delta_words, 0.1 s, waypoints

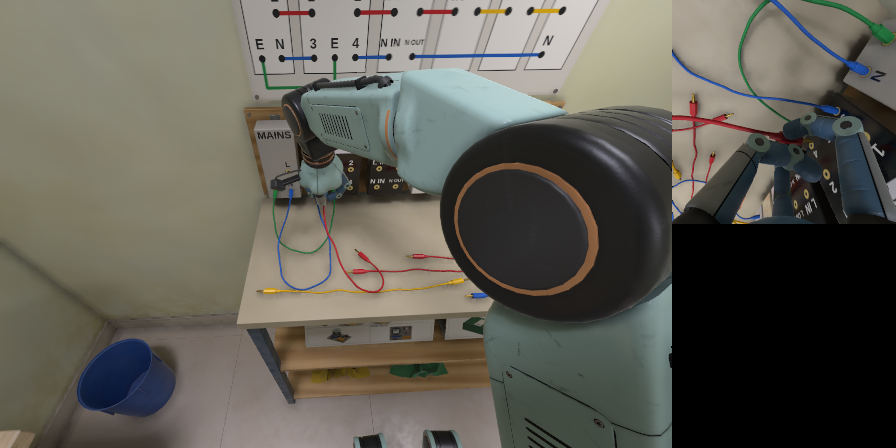R -27 416 480, 3 96 27, 10 -27 96, 18, tips 0 28 100, 10 2 129, -12 4 129. Base. Camera 535, 0 72 70, 100 0 0

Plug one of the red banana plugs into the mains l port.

R left 29 up 2 away 4 cw 2 close 15t500500501i485500490m515498490 B500500500
